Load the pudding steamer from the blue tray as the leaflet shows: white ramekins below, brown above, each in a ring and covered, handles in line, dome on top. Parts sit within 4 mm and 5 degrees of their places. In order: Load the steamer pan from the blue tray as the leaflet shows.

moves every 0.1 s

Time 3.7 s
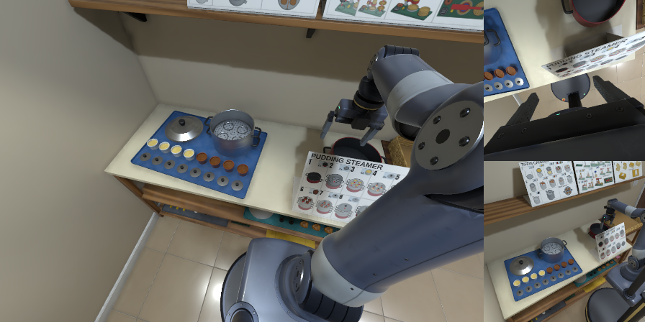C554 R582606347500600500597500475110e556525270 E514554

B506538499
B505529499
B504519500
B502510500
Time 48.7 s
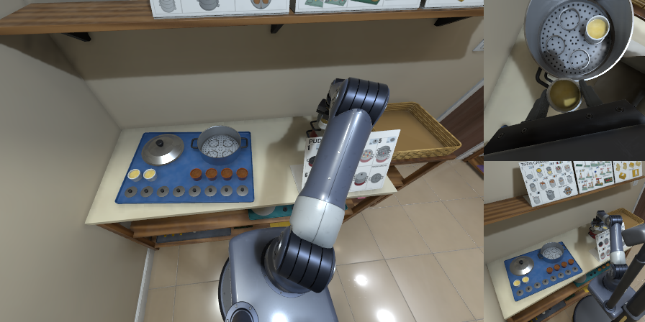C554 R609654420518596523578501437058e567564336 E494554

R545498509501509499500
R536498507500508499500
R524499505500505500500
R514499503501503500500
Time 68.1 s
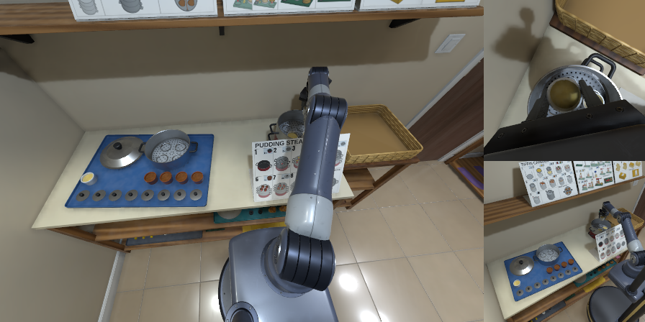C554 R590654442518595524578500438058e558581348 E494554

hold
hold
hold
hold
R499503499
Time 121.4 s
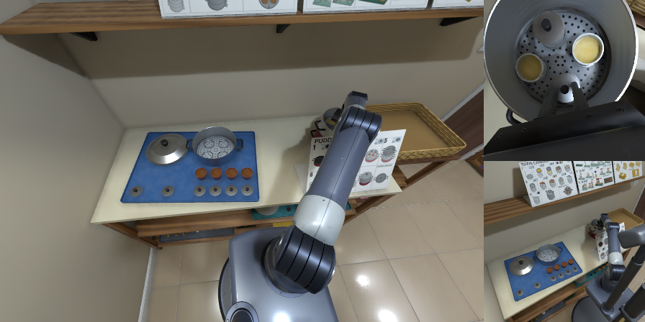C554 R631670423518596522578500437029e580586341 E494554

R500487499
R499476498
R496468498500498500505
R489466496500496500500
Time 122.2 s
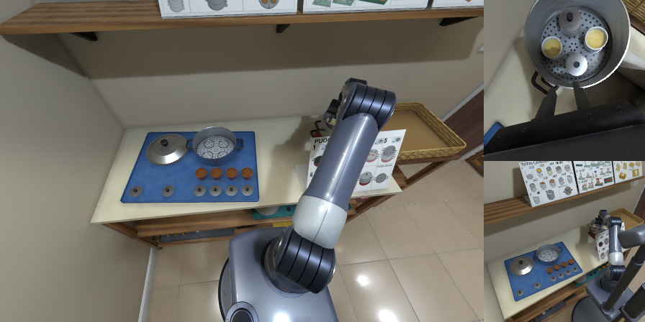C554 R614653419516596525586500449034e572566335 E494554

R446498484500490500500
R446499484500491500500
R446500484500490500500
R446502483500490501500
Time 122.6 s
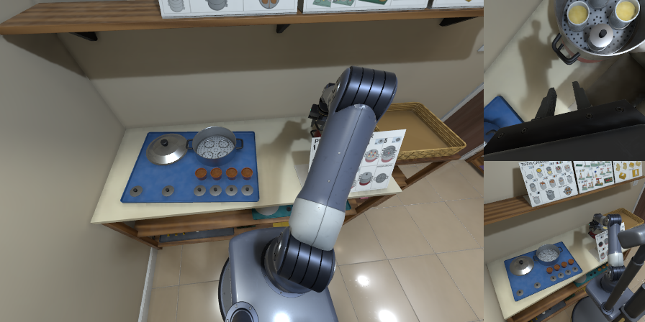C554 R591653412512595528593499462034e560553330 E494554

R446504484500490501500
R447505484500490500500
R447506484499490500500
R446507484499490501500
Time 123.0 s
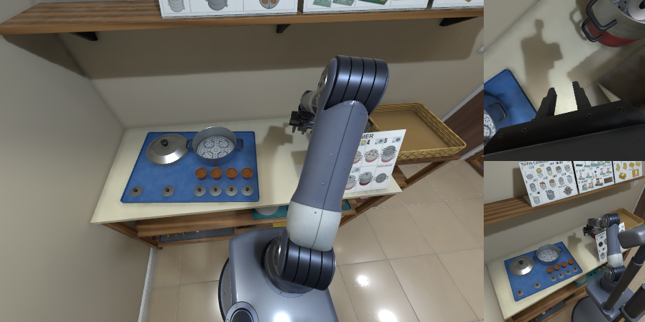C554 R567656405508596528597499476034e550547326 E494554

R447508484500490501500
R448508484500490500500
R447507484500490500500
R446507484500490501500
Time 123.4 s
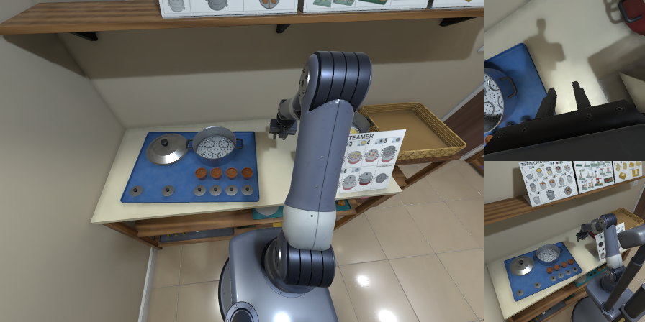C554 R544660399503595529600499491034e540543323 E494554

R447507484500490501500
R448507484500491500500
R447508484500490500500
R446508484500490501500
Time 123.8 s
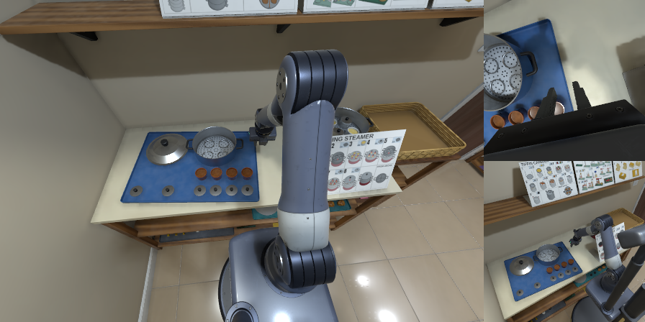C554 R521663392499595530600499506034e530542322 E494554

R447508483500490501500
R447507483500490501500
R448507484500490500500
R447508484500490500500
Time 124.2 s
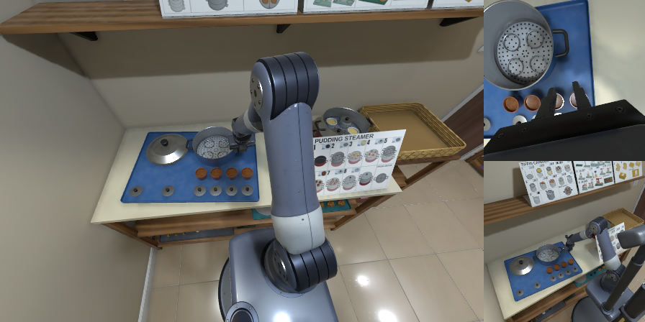C554 R497667385495595529598499521034e519543320 E494554

R447508484500490501500
R448507484499490501500
R448507484499490501500
R447507484500490501500
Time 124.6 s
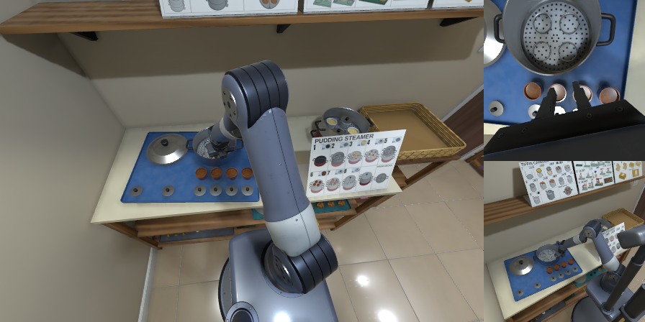C554 R474671379490596527594500535034e507546319 E494554

R448508484500490500500
R448507484500490500500
R448507484500490501500
R449507484500490501500
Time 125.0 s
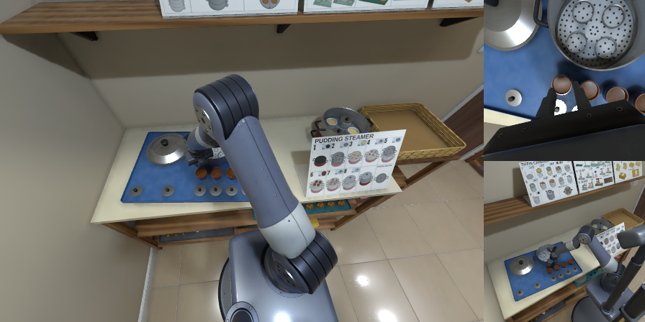C554 R450674372486596526587499549034e495551317 E494554

R448507484500490501500
R448507484500490501500
R448508483500490500500
R448508484500490501500
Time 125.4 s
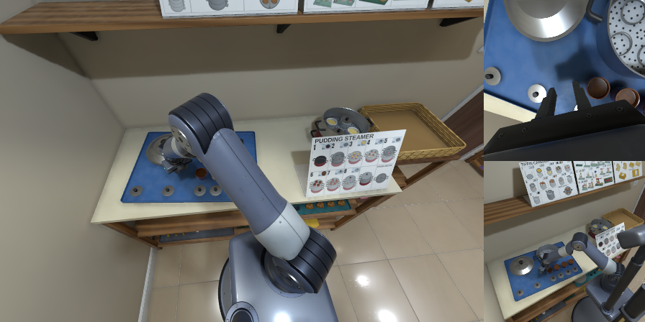C554 R427678365483596523579499562034e483559314 E494554

R448507484500490501500
R449507484500490501500
R448507483500490501500
R448507484500490500500
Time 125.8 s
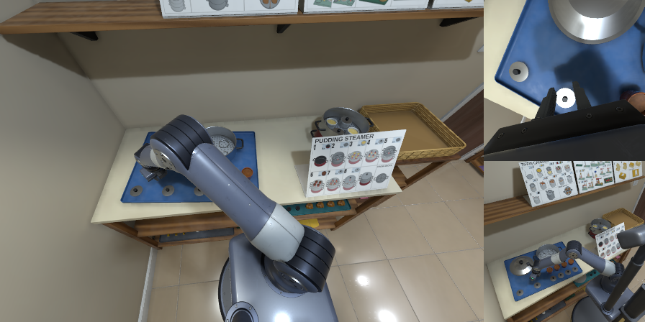C554 R404681358479596520569500573034e472569311 E494554

R448507484500490500500
R449507484500490501500
R450508484500491501500
R456507486500492501500
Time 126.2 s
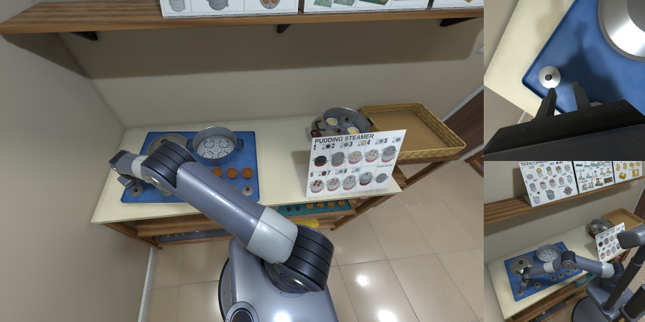C554 R382685351477596517558500582034e462584307 E494554

R464506489500493501500
R475503492500495501500
R486502495500497501500
R494500498
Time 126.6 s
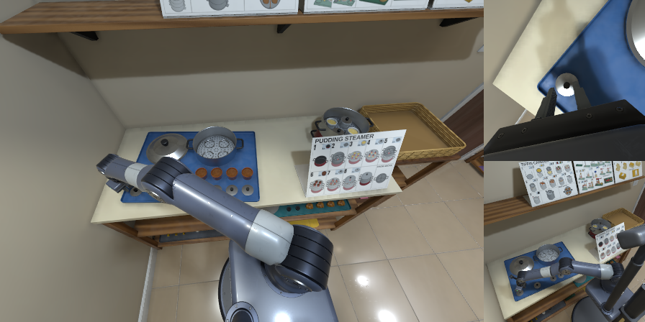C554 R372687349475596515552500585034e457597305 E494554

hold
hold
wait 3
R503499500
hold
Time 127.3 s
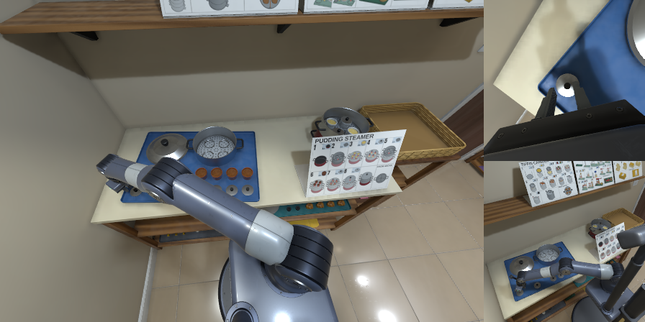C554 R372687349475596515552500585034e457597305 E494554

hold
hold
R501502500
R501506500
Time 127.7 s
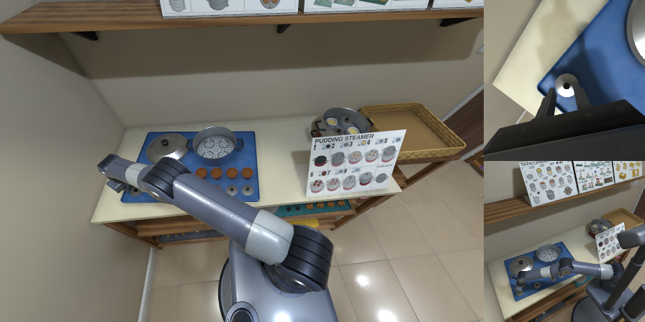C554 R372688349475596515552500585034e457597306 E494554

R501513500
R501517500
R501517500
R501514500
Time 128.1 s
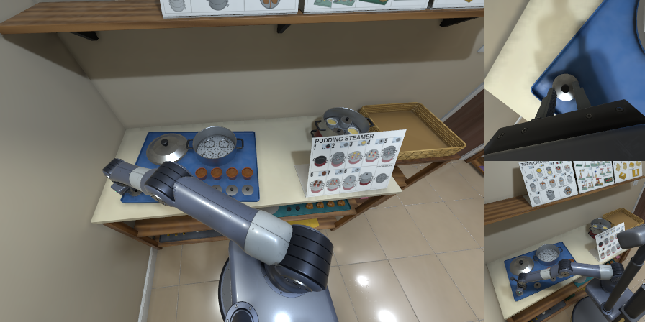C554 R372695349475596515552500585034e456602306 E494554

R501510500501500500500
R501506500
hold
hold
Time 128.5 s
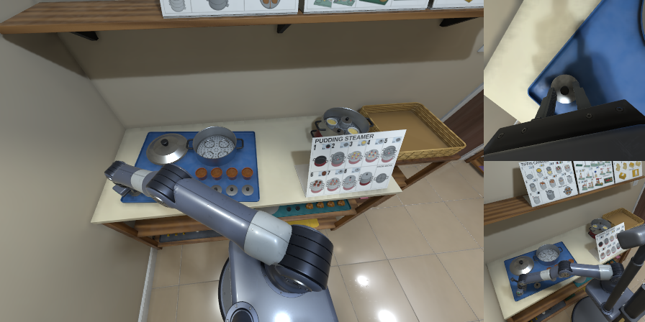C554 R372697349475596516552500585034e456605306 E494554

R501499499500500500466
hold
hold
hold
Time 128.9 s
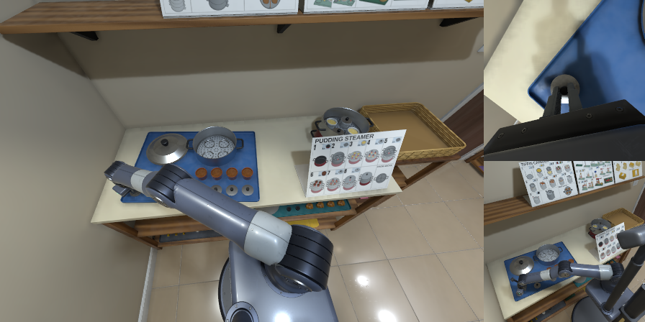C554 R372697349475596516552500585015e456605306 E494554

hold
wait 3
R502494500
R502488500
R501476500
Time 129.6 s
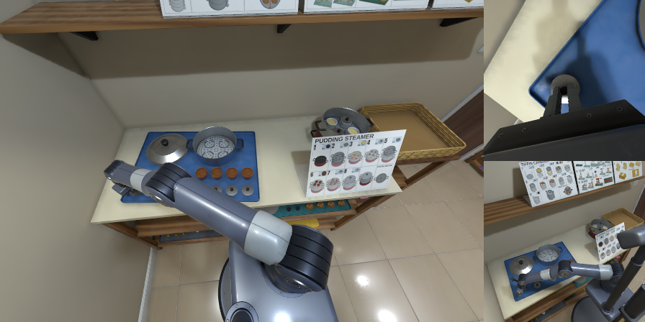C554 R372695349475596516552500585014e456603306 E494554

R503467500500501500500
R509464502500502500500
R516467506500504500500
R528476512500506500500
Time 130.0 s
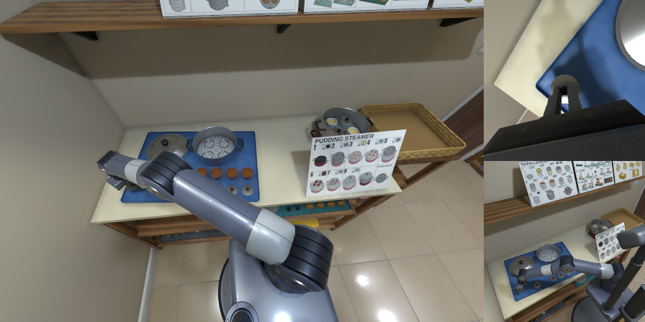C554 R376681351475595517555500583014e459590306 E494554

R540484516500507500500
R548490519500507500500
R551492520500507500500
R552493521500507499500
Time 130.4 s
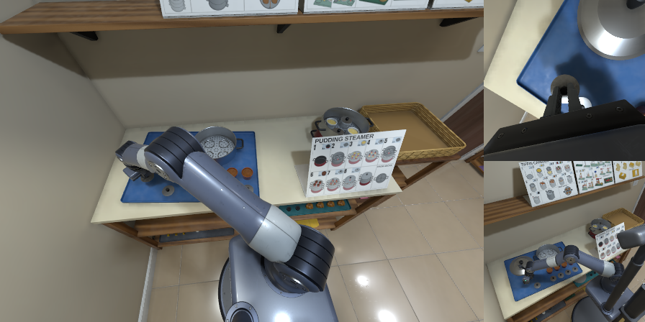C554 R395677359477595519564500577014e468574310 E494554

R551493521500508499500
R551493521500508500500
R552493521500508500500
R552493521500508500500
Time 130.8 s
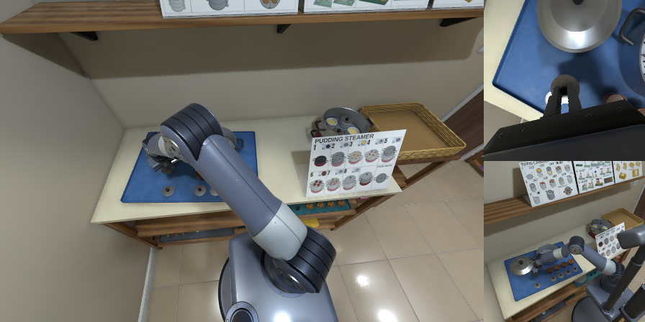C554 R417674368479595522572500569014e479563314 E494554

R551493521500507499500
R551493521500507499500
R552493521500508500500
R552493521500508500500
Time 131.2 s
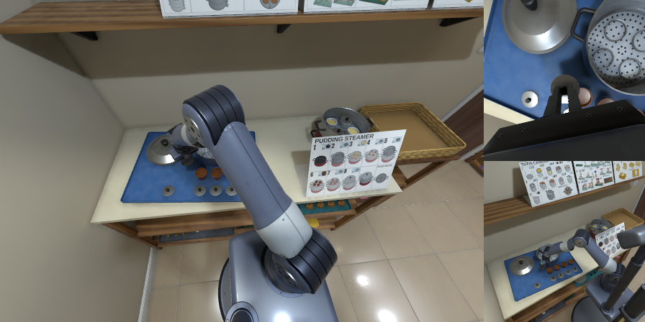C554 R439671377482595524580500561014e490556318 E494554

R551493520500508500500
R551493520500508499500
R552493521500507499500
R552493521500507500500
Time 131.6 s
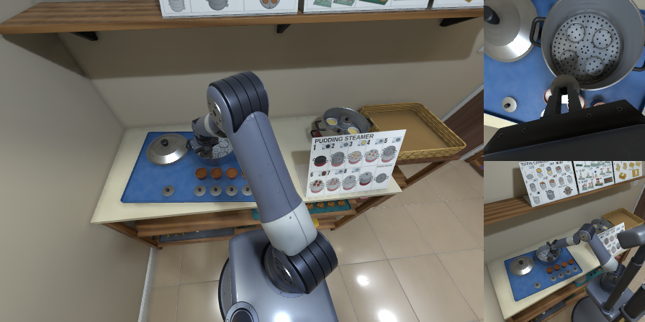C554 R461669387485596525586500551014e501552322 E494554

R552494520500508500500
R551493520501508500500
R551493521501508499500
R552493521500507499500
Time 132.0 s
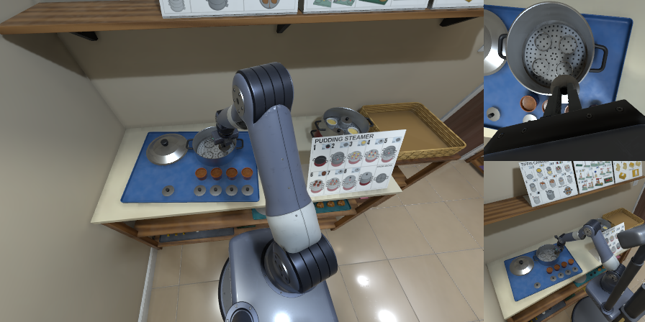C554 R483666396488595527591500541014e512549325 E494554

R552493521500507500500
R552493520500508500500
R552494520500508500500
R551494521500508500500
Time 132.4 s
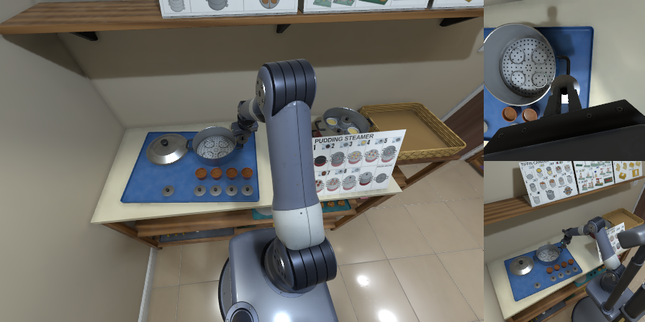C554 R505664405491596528595500531014e523549329 E494554

R551493520500508499500
R551493520501508499500
R551494520501508500500
R552494521500507500500
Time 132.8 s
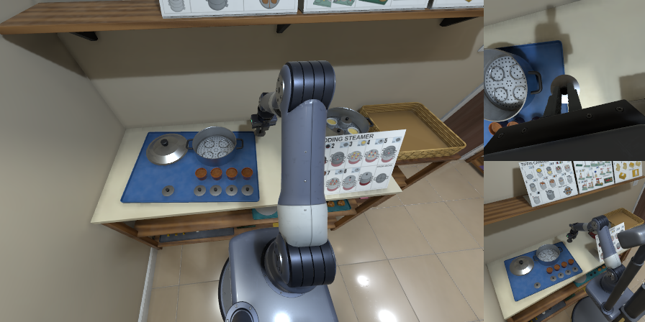C554 R527661414494595529598500519014e534551332 E494554

R551493520500507500500
R551493520500508500500
R551493520500508499500
R551494520500508499500
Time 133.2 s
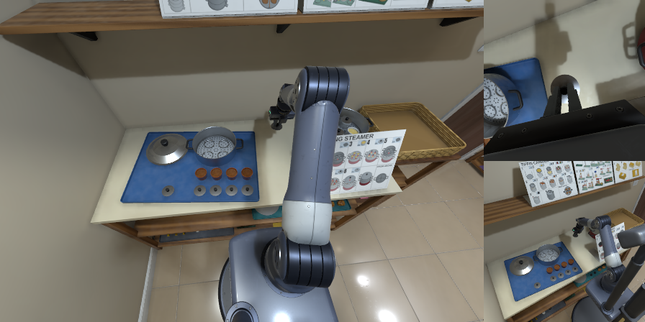C554 R550659424498596529600500508014e544556336 E494554

R550493520501507500500
R551493520501507500500
R551493520500508500500
R551494520500508499500
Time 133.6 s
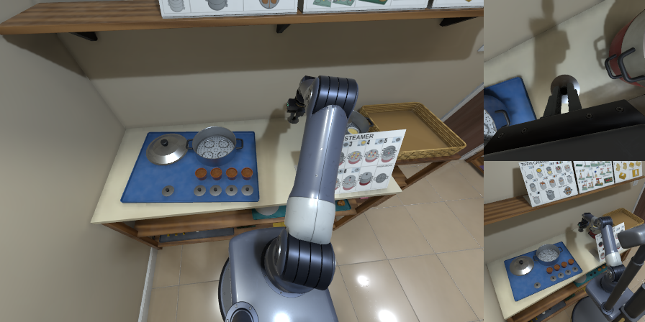C554 R572656433501596529600500496014e554565341 E494554

R549494519501507499500
R542494516501506500500
R534495513501505500500
R523497509500504500500
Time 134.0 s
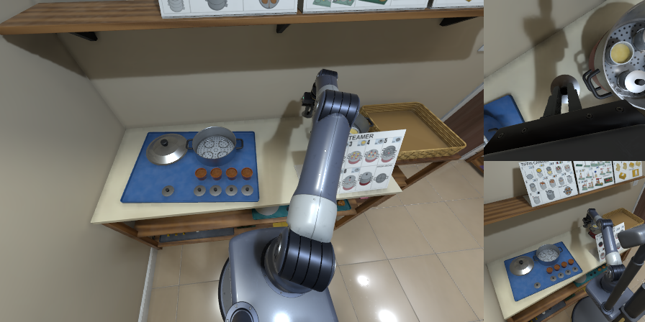C554 R590654440504596529599500487014e562577345 E494554

R514497505
R507498502
R502499500501501499500
hold
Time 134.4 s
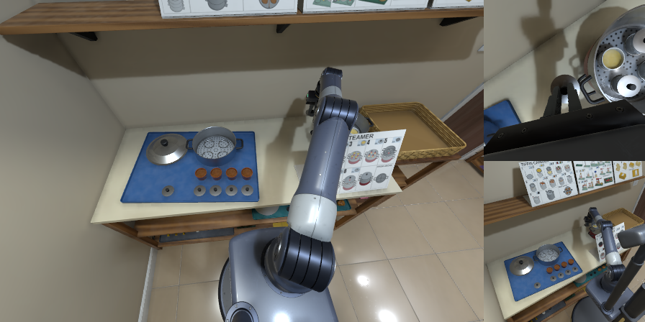C554 R594654442505596529599500485014e564581346 E494554

R499498499500500500500
hold
hold
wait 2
R499500499
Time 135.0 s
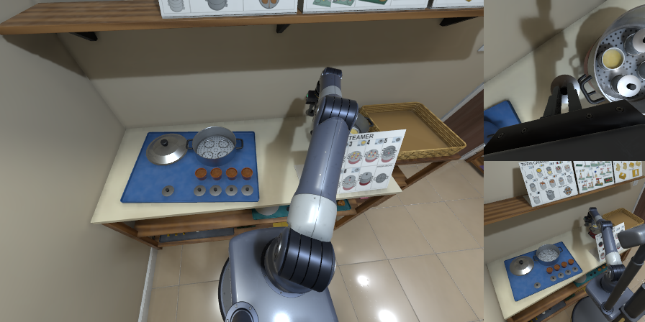C554 R594653442505596529599500485014e564581346 E494554

hold
R499499498
R499499498
hold
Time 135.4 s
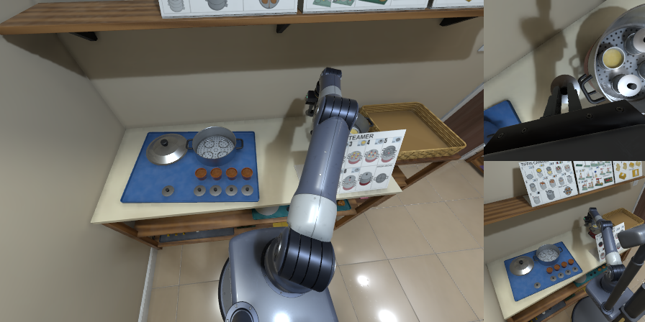C554 R594654442505596529599500485014e564580346 E494554

hold
B500496500
B500485500
B500469500
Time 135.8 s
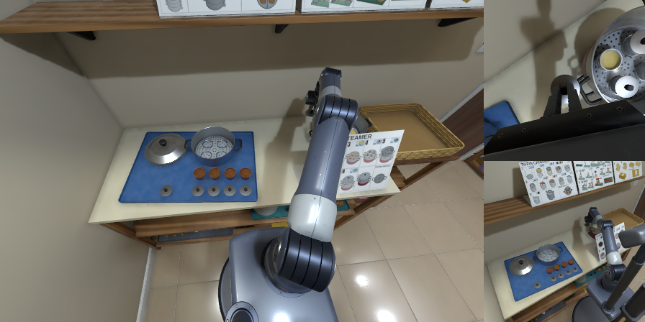C554 R594653442505596529599499485014e563580346 E494554

B499456500
B499448500
B499446500
B500452500
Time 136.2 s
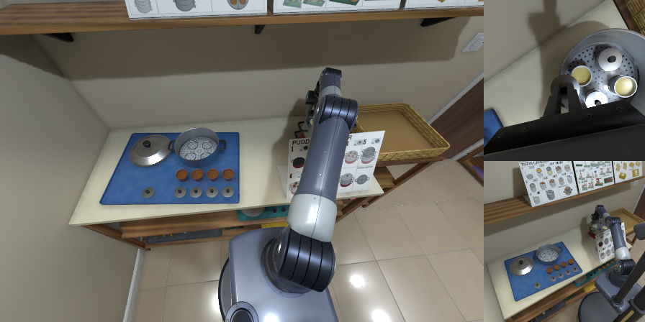C554 R594654441505596529599500485014e561580346 E494554

B500461500
B500475499
R498498499
hold
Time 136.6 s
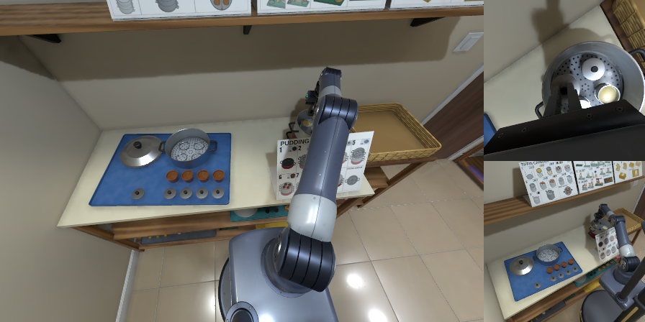C554 R593654442505596529599500485014e563580346 E494554

hold
hold
hold
hold
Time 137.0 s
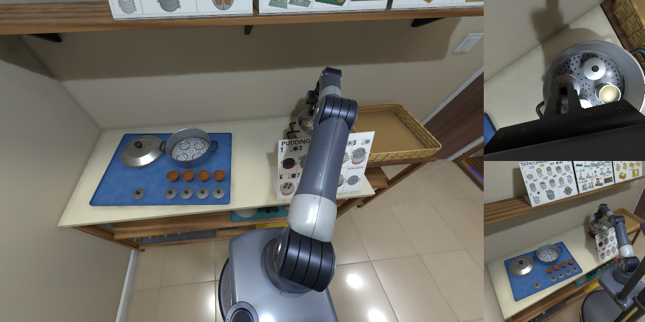C554 R594654442505596529599500485014e564580346 E494554

hold
R500503499
R500509499
R501518499
R501523499
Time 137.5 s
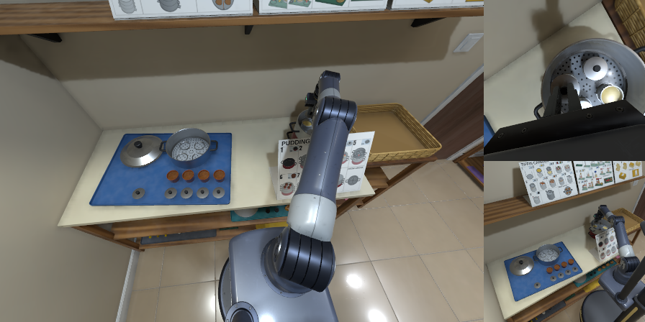C554 R594658442505596529599500485014e564582347 E494554

R500525498
R500524498
R500518499
R500511499
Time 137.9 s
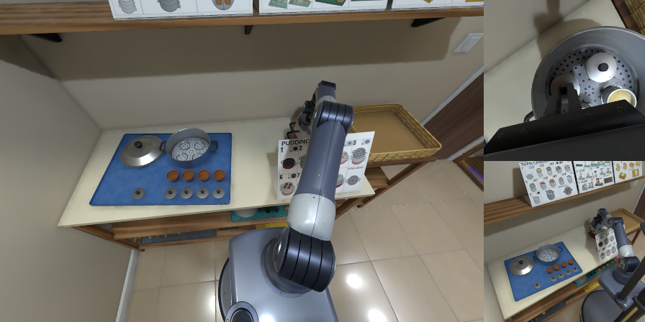C554 R594668441505596529599500485014e565587348 E494554

R500506499
R500503499500500500515
hold
hold
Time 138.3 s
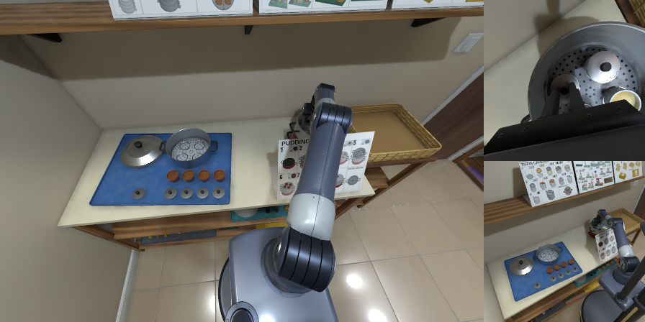C554 R594670441505596529599500485026e565588349 E494554

hold
hold
hold
R499494499
R499488499
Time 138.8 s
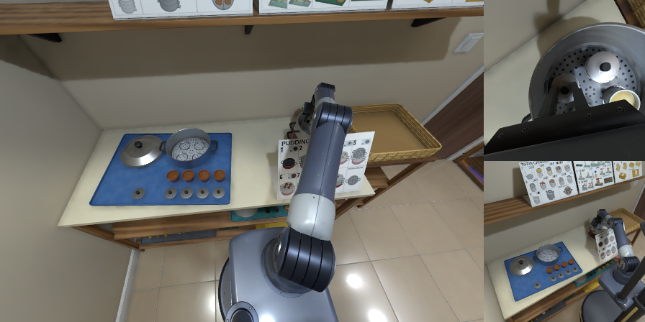C554 R594669441505596529599500485029e565587348 E494554

R499477499
R497469498500499500505
R491468495500497500500
R483474491500496500500
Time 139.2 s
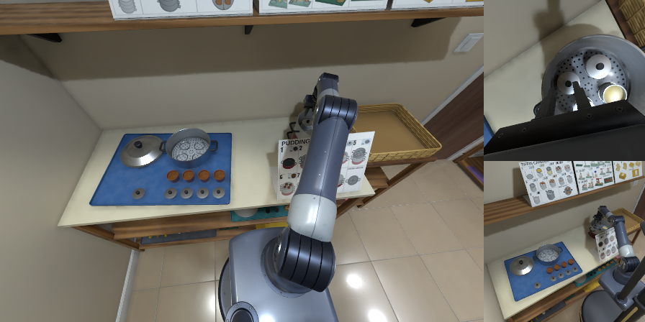C554 R591657440504596529599500487034e563580346 E494554

R471484487500494500500
R460493482500493500500
R453499479500493500500
R451501478500493500500
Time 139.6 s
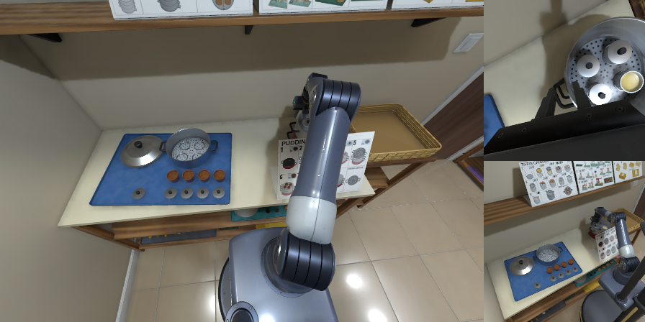C554 R574655433501595530600499497034e556566341 E494554

R450502477500492500500
R450502477500492500500
R449502477500493500500
R450503477499493500500
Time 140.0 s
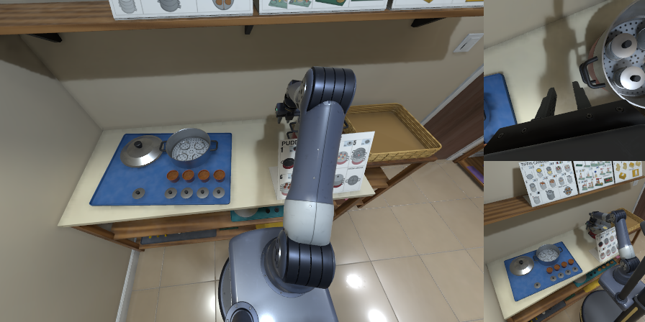C554 R552656423499595530600499509034e546556335 E494554

R451503477499492501500
R451503478500492501500
R450504477500493500500
R450505477500493500500
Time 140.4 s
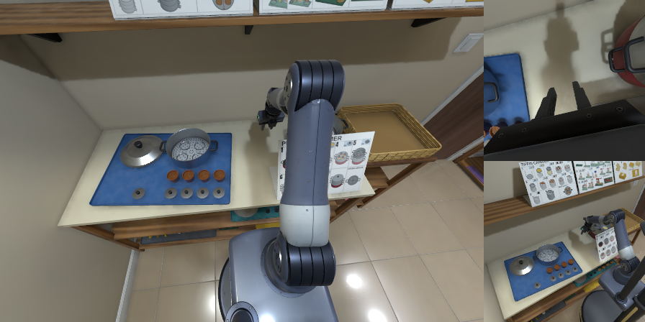C554 R530658414495596529598499520034e536550331 E494554

R451506478500492501500
R451507477500492501500
R451507477500492500500
R451507477500492500500
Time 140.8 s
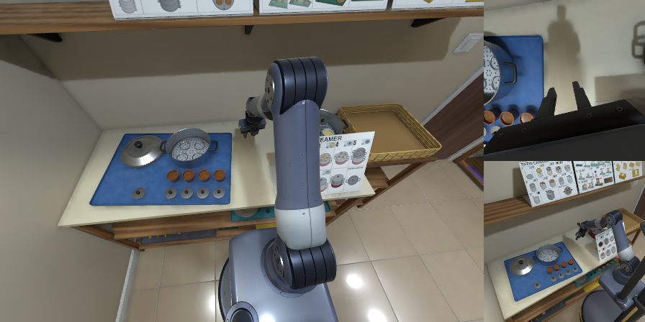C554 R508661404492595529595499532034e526548327 E494554

R451508478500493501500
R451507478499493501500
R451507477499492500500
R451507477500492500500
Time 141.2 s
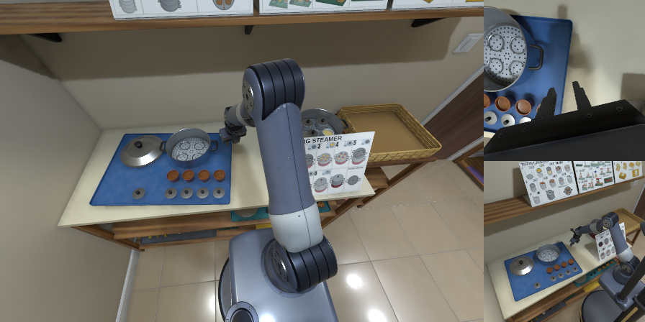C554 R486665395488596527591499542034e516548325 E494554

R451507477500493501500
R451507478500493501500
R451507478500492500500
R451507477500492500500
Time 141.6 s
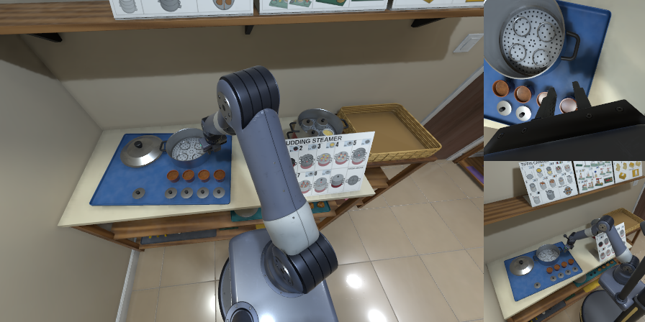C554 R465668385486596525585499552034e504550322 E494554

R452507477500492501500
R451507478500492501500
R451507477500492501500
R451507477500493501500
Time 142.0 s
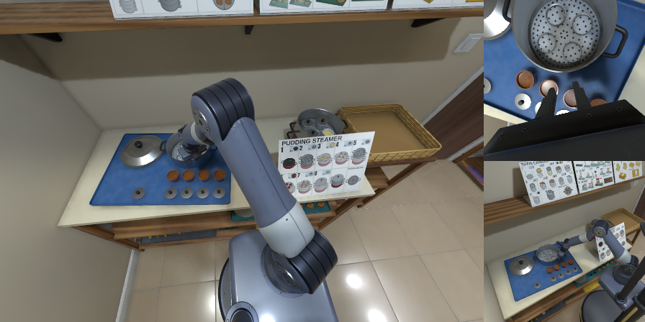C554 R443672376482596524579499562034e493554318 E494554

R452507478500493500500
R452508478500492500500
R453509478500492501500
R453510478500493501500
